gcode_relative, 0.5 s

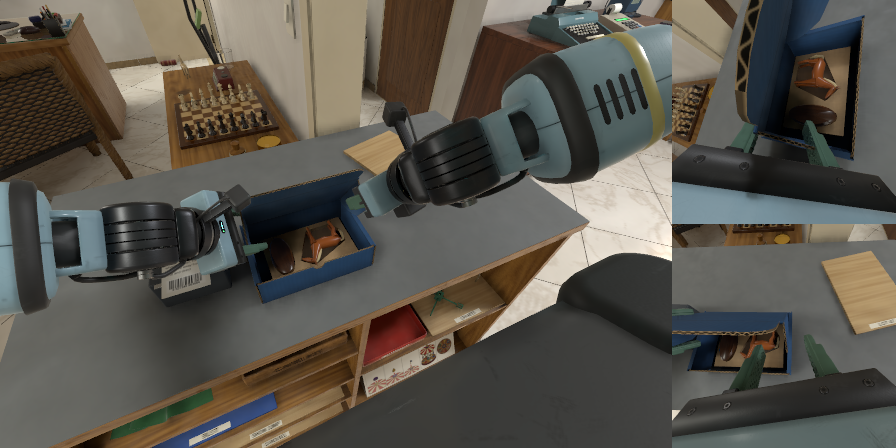R 483 -237 1033, 68 4 -73, 18 -98 11, 55. L 539 -44 976, 46 -58 -67, -82 1 -57, 55. Base. Head -24 47. Camera 159 -33 1367, 62 -28 -73, -41 -91 0

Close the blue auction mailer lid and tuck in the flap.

T1 G91 G1 X-5.5 Y18.0 Z59.3 A-7.6 B7.9 C17.1 S54.9
T2 G91 G1 X0.0 Y0.0 Z0.0 A0.0 B0.0 C0.0 S51.2
